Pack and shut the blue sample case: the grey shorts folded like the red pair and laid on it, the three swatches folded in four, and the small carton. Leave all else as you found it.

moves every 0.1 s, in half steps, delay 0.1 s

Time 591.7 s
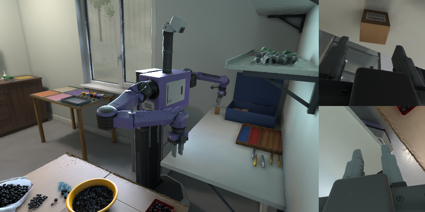C519 R526643461500600499413500451030e444585445 L638640665487599504475500403070e563573673

L508548498498492492500
L506548498
L502548499
L500548500
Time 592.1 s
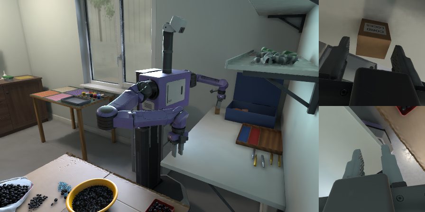C519 R527643462500600499413500451030e444585445 L639649665491600502479500402067e563577673

L500546500
L500530500
L500514500
hold
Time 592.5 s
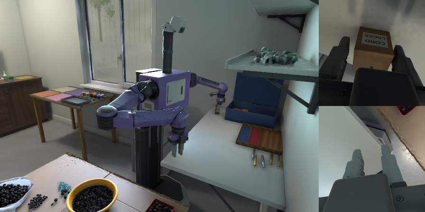C519 R527643462500600499413500451030e444585445 L639656665491600502479500402067e564579673

hold
L500500500499500498497
hold
hold
L500500500500500500497
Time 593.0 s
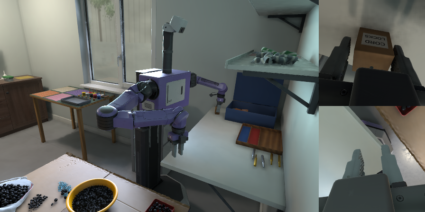C519 R527643461500600499413500451030e444585445 L639656665492600502479500402064e564579673

hold
L500500500501500502497
hold
L500500500500500500497
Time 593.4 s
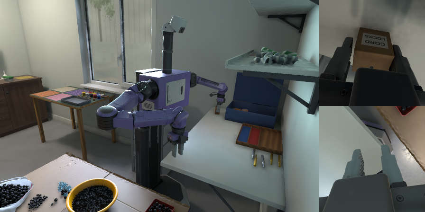C519 R526643461500600499413500451030e444585445 L639656665491600502479500402058e564579673

hold
L500498500500500500497
hold
hold
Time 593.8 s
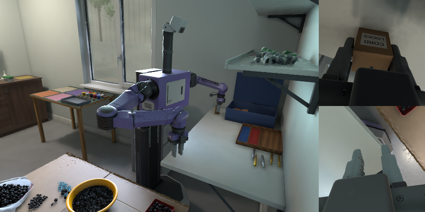C519 R526643462500600499413500451030e444585445 L639656665491600502479500402054e564579673

hold
hold
L498500501
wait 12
L501474498
L501448498e494484502
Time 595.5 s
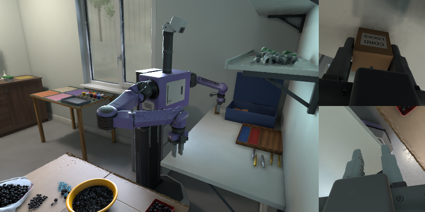C519 R527643461500600499413500451030e444585445 L639656665491600502479500402054e564579673

L503428495e492478502
L501428496e492478502
L501450496e498488501
Le498492501
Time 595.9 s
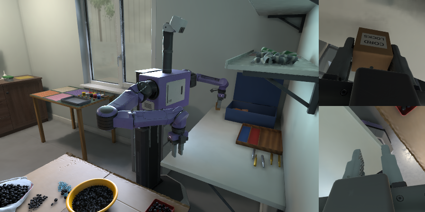C519 R526643461500600499413500451030e444585445 L640645664491600502479500402054e563576673

L502494499500500500500
hold
L500500500
L499494498
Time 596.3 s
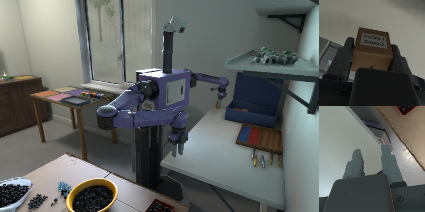C519 R527643462500600499413500451030e444585445 L640643664491600502479500402054e562575673

L502464491500496500500
L508430483500492500500
L510406476500488500500
L513404472500486500500e516464498
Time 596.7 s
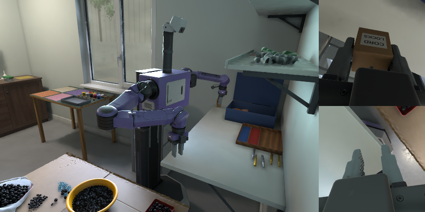C519 R527643462500600499413500451030e444585445 L641636662491600502482500402054e563572673

L526426460500480500500
L541452447500474500500
L553474438501468502500
L556480433500466500500
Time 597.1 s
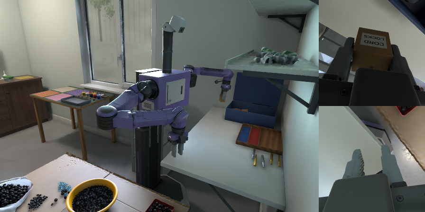C519 R526643462500600499413500451030e444585445 L646623655491600501494501400054e567566672

L556480433500466500500
L554480433500466500500
L557486436500464500500
L562496439500462500500
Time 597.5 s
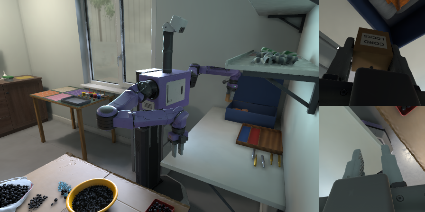C519 R526643461500600499413500451030e444585445 L656620643491600500516501401054e580562670

L566502440499462498500
L568504440499462498500
L568502440499460498500
L566502440500460500500
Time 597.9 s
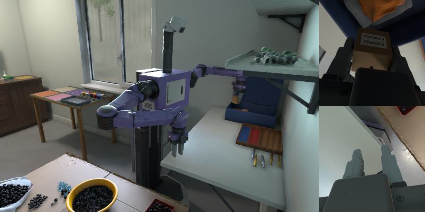C519 R527643462500600499413500451030e444585445 L668620633491600497538501408054e592563665

L567502442500460500500
L567504442499462498500
L566510446499462498500
L563516451499462498500
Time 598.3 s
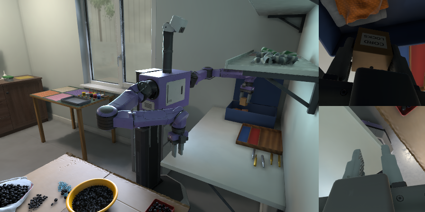C519 R527643461500600499413500451030e444585445 L680621622492600495560501420054e605567657

L562520456499462498500
L561522458501462498500
L561522456501462498500
L559526459501464498500
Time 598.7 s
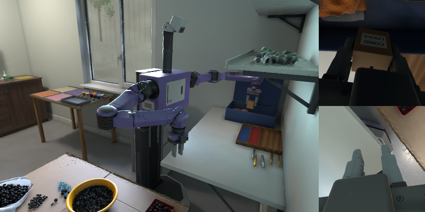C519 R527643462500600499413500451030e444585445 L691624614493600493577501436054e615572648

L543544469499474498500
L526564482499484498500
L513580494
L510578497501496498500
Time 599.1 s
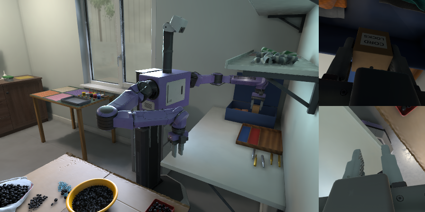C519 R527643461500600499413500451030e444585445 L698633609494600492586501449054e621576639

L506554498
L503526497500498500500
hold
hold
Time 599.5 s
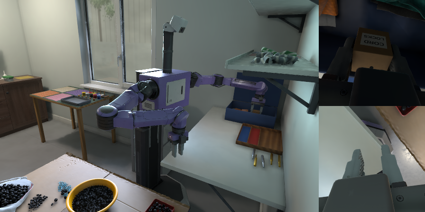C519 R527643461500600499413500451030e444585445 L699642608495600493587501450054e622578637

hold
L498516501
L499534498
L498550499
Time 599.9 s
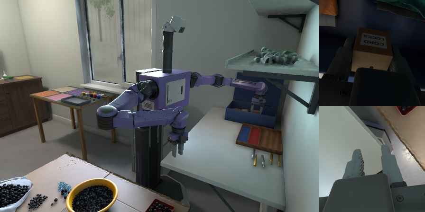C519 R527643461500600499413500451030e444585445 L699643608495600492587501450054e622579637

L499550498e498518494
L498540501e501518496
L499530498
L499522498
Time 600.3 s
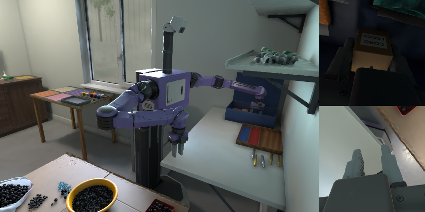C519 R527643461500600499413500451030e444585445 L699651608495600492587501450054e622581636

L500520500
hold
hold
hold
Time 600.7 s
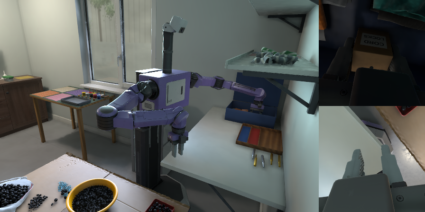C519 R527643461500600499413500451030e444585445 L699655608495600492587501450054e623583635

hold
L500500500500500500507
hold
L500500500
hold
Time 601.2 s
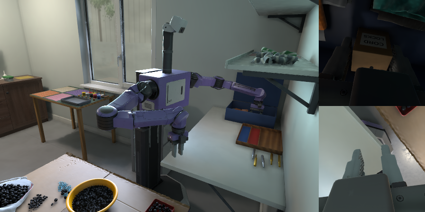C519 R527643461500600499413500451030e444585445 L699655608495600492587501450061e623583635

L499498498500500500507
hold
hold
hold
L500488500
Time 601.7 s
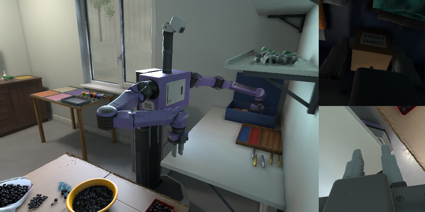C519 R527643461500600499413500451030e444585445 L699654608495600492587501450068e623583635

L501466502
L501446502
L499436502
L497430503500504500500
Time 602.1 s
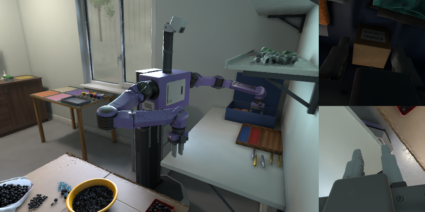C519 R527643461500600499413500451030e444585445 L699651608495600492587501450068e622581636

L494424510500508500500
L492420515500514500500
L489416520500516500500
L490432515500514500500
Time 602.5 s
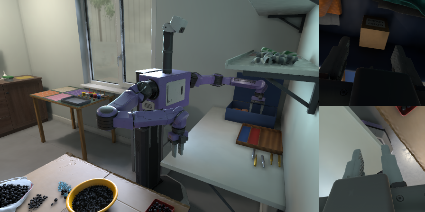C519 R527643461500600499413500451030e444585445 L698637609495600493585500447068e621577639

L494458510
hold
hold
hold
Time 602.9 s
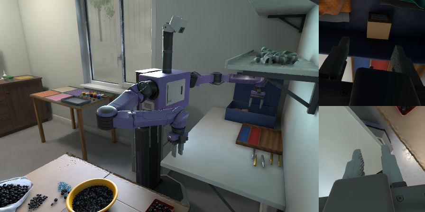C519 R526643461500600499413500451030e444585445 L697628612495600493581500441068e620575641

hold
L481490515503512497497
L463478531505522495494
L450470545508530492500
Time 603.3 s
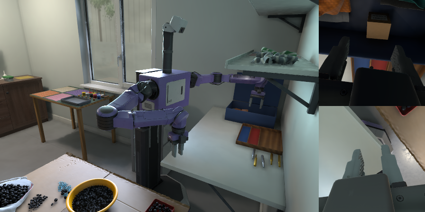C519 R527643461500600499413500451030e444585445 L696628612495600493580500440067e620575641

L446466546508530492497
L448466545508532492500
L448468545507532494500e444470551
L448468545507532494500e441468549
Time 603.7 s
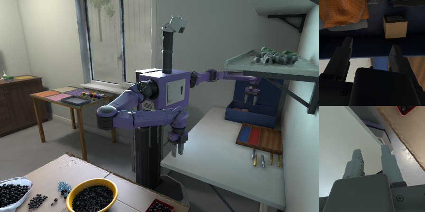C519 R526643462500600499413500451030e444585445 L687622620500600499568500427059e610571652

L450468545509530493495e443466543
L456466543511530493500e444476538
L464464541512530492497
L469462538513532494500
